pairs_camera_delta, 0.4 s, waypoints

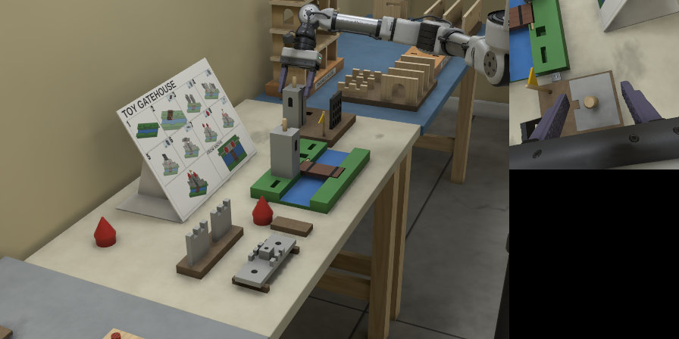R 115 -229 2005, -21 98 -3, -89 -18 41, 72. Base. Camera 839, -4 -89 -45

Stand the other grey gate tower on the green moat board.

position x=+1 y=+12 z=+6 rotation rx=+0.2 ry=+0.1 rz=+0.1 | base forward=+0 left=+0 turn_left=+0.0
